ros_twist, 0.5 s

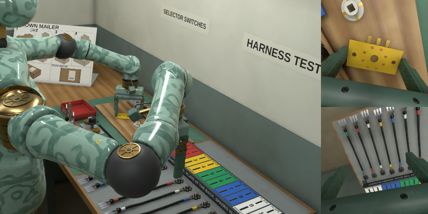R 380 -322 233, 0 0 -100, 0 100 0, 110. L 599 345 21, -6 -9 -99, -84 55 0, 93. Base. Camera -77 -1044 764, 47 78 -41, 87 -49 6

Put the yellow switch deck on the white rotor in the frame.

right_twist: {linear: {x: 0.000, y: 0.000, z: 0.000}, angular: {x: 0.00, y: 0.00, z: 0.00}}
right_gripper: {position: 0.110}
left_twist: {linear: {x: -0.103, y: -0.014, z: 0.119}, angular: {x: -0.01, y: 0.01, z: -0.38}}
left_gripper: {position: 0.082}
cmd_vel: {linear: {x: 0.000, y: 0.000}, angular: {z: 0.000}}
